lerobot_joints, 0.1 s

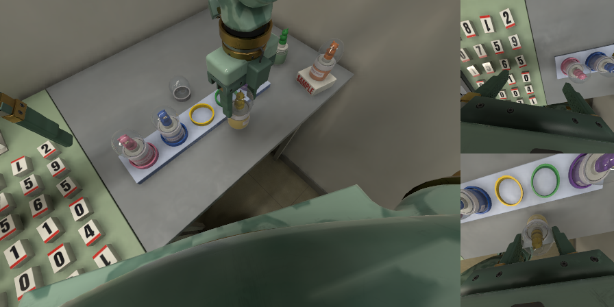R joints 132 32 -107 124 135 -91 88, 420 -106 910, 0 0 -100, 43 -90 0, 59. L joints 105 63 -63 134 160 -139 127, 389 254 963, 1 0 -100, 1 -100 0, 110. Torso joints 186. Base. Camera 194 -17 1193, 38 -11 -92, -29 -96 0
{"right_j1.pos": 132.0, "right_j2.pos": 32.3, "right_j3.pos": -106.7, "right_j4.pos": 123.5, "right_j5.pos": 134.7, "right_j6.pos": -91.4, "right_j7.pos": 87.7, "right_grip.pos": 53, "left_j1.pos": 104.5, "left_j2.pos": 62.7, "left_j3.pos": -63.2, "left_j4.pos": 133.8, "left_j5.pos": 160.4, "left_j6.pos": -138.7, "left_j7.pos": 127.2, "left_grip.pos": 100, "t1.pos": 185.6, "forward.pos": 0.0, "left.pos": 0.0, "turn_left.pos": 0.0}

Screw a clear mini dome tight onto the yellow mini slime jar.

{"right_j1.pos": 127.4, "right_j2.pos": 31.4, "right_j3.pos": -101.1, "right_j4.pos": 121.0, "right_j5.pos": 135.8, "right_j6.pos": -97.3, "right_j7.pos": 64.8, "right_grip.pos": 45, "left_j1.pos": 104.5, "left_j2.pos": 62.7, "left_j3.pos": -63.2, "left_j4.pos": 133.8, "left_j5.pos": 160.4, "left_j6.pos": -138.7, "left_j7.pos": 127.2, "left_grip.pos": 100, "t1.pos": 185.7, "forward.pos": 0.0, "left.pos": 0.1, "turn_left.pos": 0.0}
